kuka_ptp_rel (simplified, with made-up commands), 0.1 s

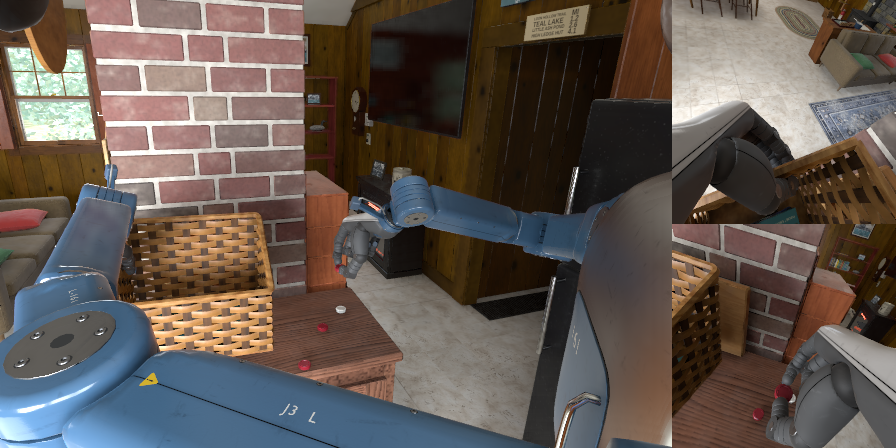R joints 10 71 -5 138 35 -94 99, 613 -460 183, 34 15 -93, 60 -79 9, 11, tips 25 42 155, 25 87 157, 9 63 92, -14 60 82, -31 59 75. L joints 86 3 -82 51 64 -55 106, 1018 -182 221, 16 -73 -67, -81 -49 34, 11, tips 21 -47 175, 30 -77 177, 6 -82 178, -18 -83 173, -39 -79 155. Torso joints 625. Camera 282 407 617, 35 -88 -32, -93 -37 2

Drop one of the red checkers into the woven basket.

R: PTP_REL {A1 3.63, A2 -1.26, A3 -1.89, A4 -0.52, A5 0.13, A6 -1.15, A7 -1.44}
R: GRIP(0.0)
L: PTP_REL {A1 -0.05, A2 0.18, A3 0.27, A4 -0.04, A5 0.36, A6 -0.11, A7 -0.36}
L: GRIP(0.0)
